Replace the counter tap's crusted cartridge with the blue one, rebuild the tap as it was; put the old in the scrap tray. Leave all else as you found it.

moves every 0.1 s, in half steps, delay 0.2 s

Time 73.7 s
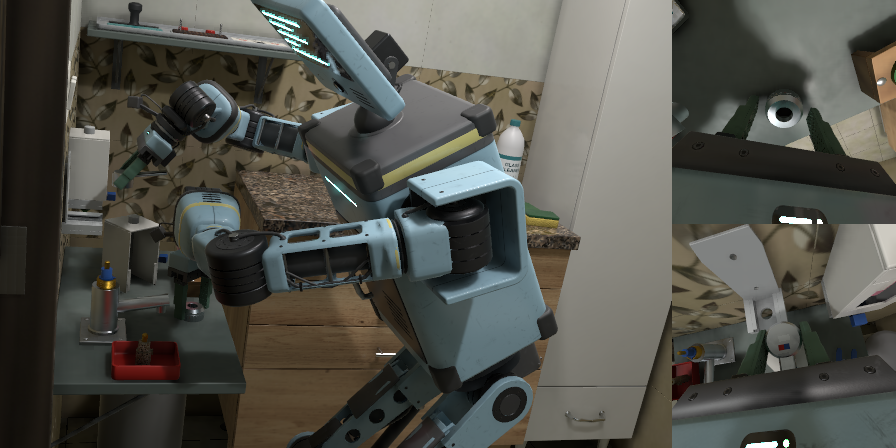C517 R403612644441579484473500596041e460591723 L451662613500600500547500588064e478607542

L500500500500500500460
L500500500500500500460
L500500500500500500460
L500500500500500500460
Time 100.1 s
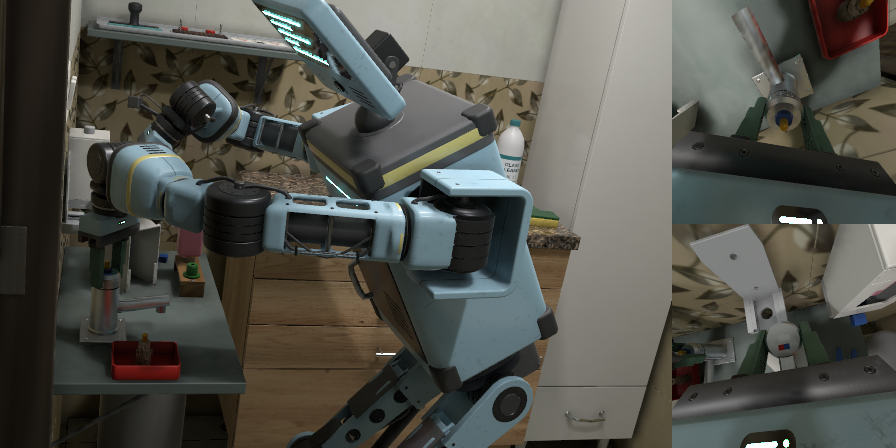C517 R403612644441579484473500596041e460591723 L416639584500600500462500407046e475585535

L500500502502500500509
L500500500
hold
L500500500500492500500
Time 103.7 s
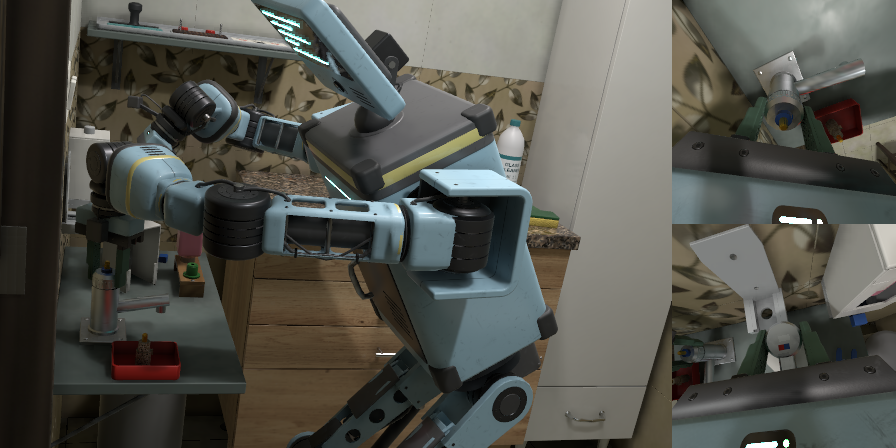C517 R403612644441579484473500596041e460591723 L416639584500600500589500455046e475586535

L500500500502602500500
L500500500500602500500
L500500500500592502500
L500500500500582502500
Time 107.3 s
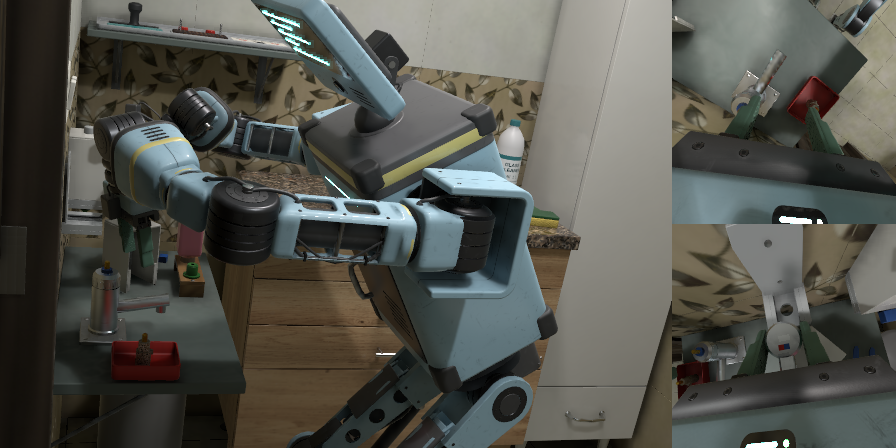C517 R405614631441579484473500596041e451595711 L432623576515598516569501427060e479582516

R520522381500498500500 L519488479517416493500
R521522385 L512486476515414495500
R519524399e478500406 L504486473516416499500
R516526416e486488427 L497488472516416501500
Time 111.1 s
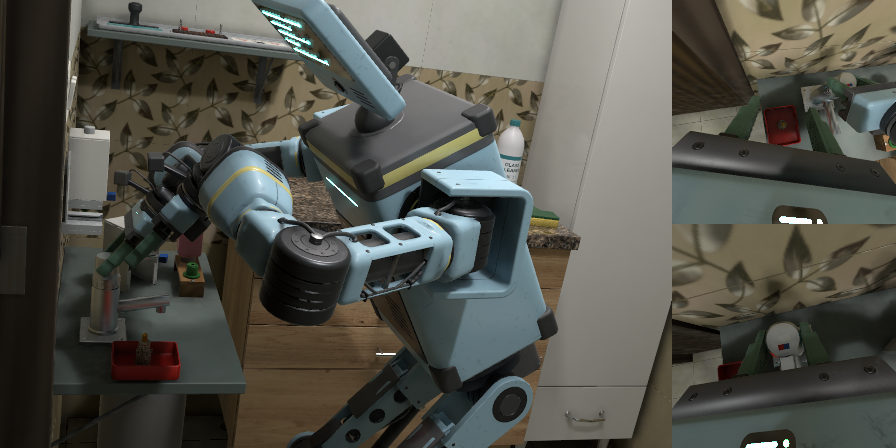C517 R413634584440578483473500596041e437605668 L436612551439579505508500600060e502583481

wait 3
R498498500
R498500500500500500521
hold
hold
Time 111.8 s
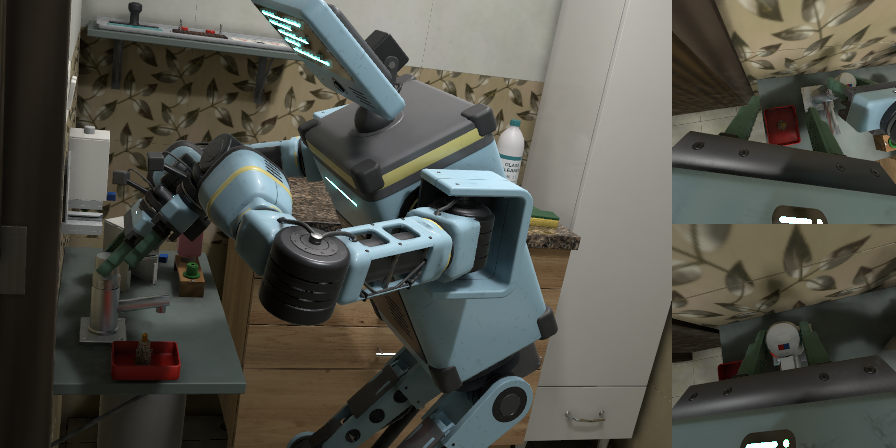C517 R413634584440579483473500596041e437605668 L436612551439579505508500600060e502583481

hold
R502500500
R504492499
R504482501
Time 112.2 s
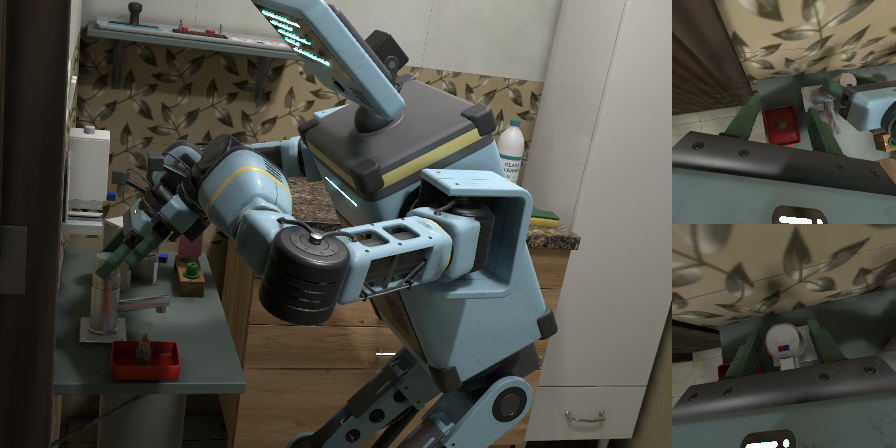C517 R413634584440579483473500596062e437605668 L436612551439579505508500600060e502583481

R509466505
R518448509e490454502
R527430516e487430506
R532420521e488412512
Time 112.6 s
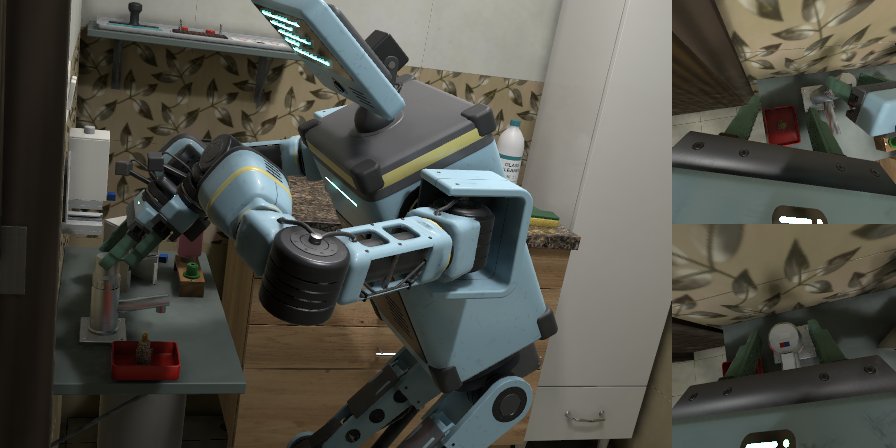C517 R415629585441579483473500596062e436603668 L436612551439579505508500600060e502583481

R534426523502500500500e492406515
R532436521e498414512
R525456516e502440510
R516474511e503464506
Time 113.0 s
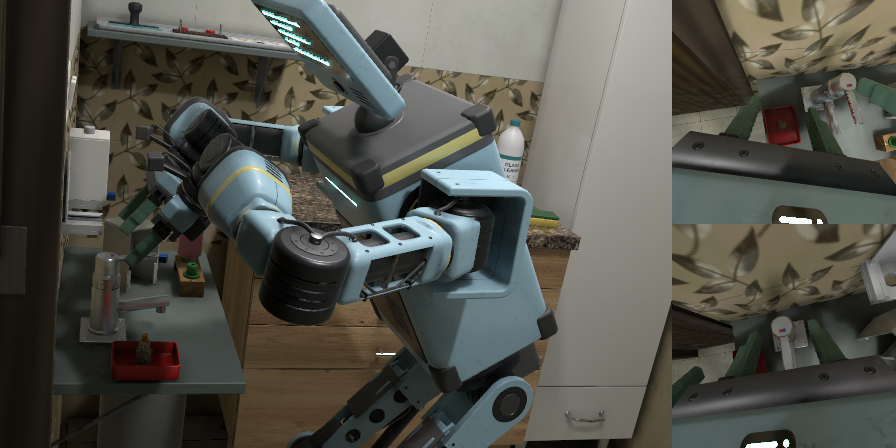C517 R422612589440578483473500596062e434585670 L436612551439579505508500600060e502583481

R507488505e502480502
hold
R500500500
hold
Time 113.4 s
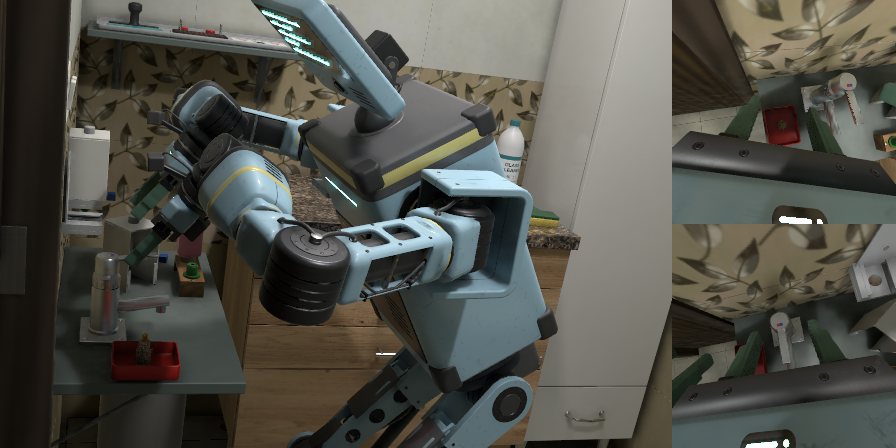C517 R425607591441579483473500596062e434576672 L436612551439579505508500600060e502583481

hold
hold
hold
hold
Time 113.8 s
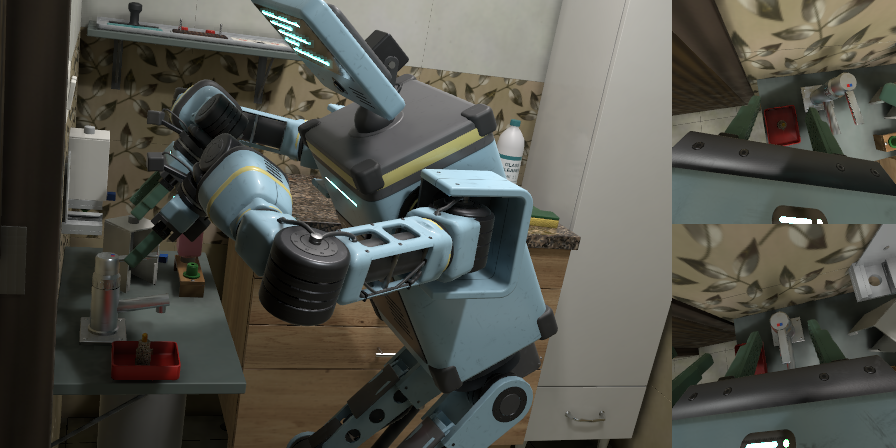C517 R425607591441579483473500596062e434576672 L436612551439579505508500600060e502583481

hold
hold
hold
hold
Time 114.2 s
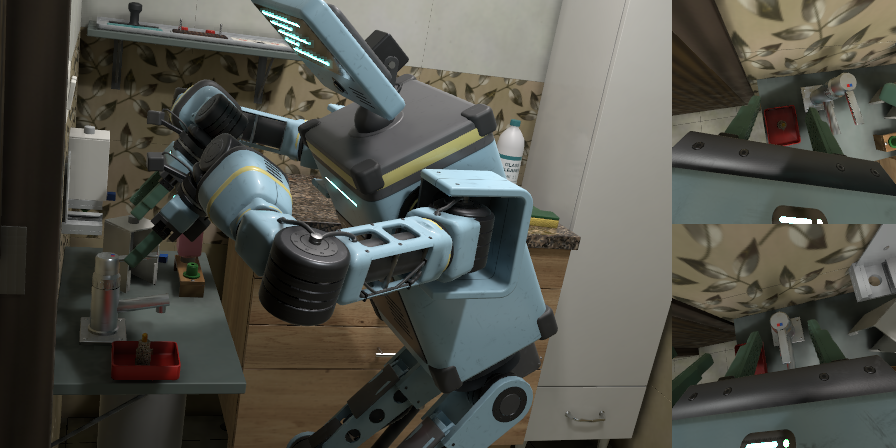C517 R424607591441579483473500596062e434576672 L436612551439579505508500600060e502583481

done
